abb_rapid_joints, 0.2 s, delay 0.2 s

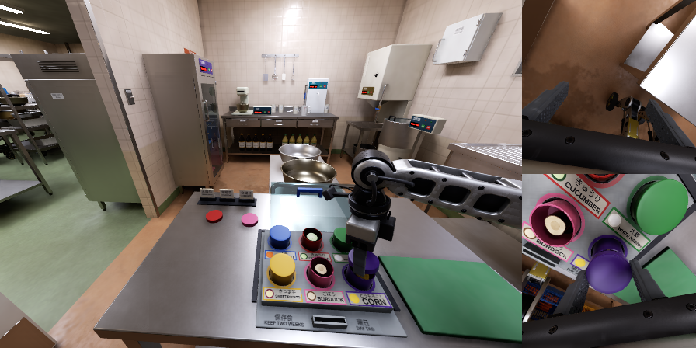R joints 88 56 -84 114 -87 104 13, 376 -249 90, -12 -13 -98, 71 -70 0, 58. L joints 111 94 -79 118 -81 113 41, 307 428 219, 14 4 -99, 26 -96 -1, 110. Torso joints 375. Base. Camera 131 -6 428, 89 -6 -45, -7 -100 0
T_ROB_R: MoveAbsJ [88.1,55.7,-84.3,114.1,-87.1,104.0,13.1], vmax, fine, tool0;
T_ROB_R: g_MoveTo 58.1;
T_ROB_L: MoveAbsJ [110.8,93.6,-78.7,118.1,-81.2,112.8,40.7], vmax, fine, tool0;
T_ROB_L: g_MoveTo 110.0;
Set_torso [374.9];
Set_base [0.0,0.0,0.0];

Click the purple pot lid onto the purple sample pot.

T_ROB_R: MoveAbsJ [86.3,55.4,-85.1,114.0,-89.1,102.3,13.1], vmax, fine, tool0;
T_ROB_R: g_MoveTo 50.6;
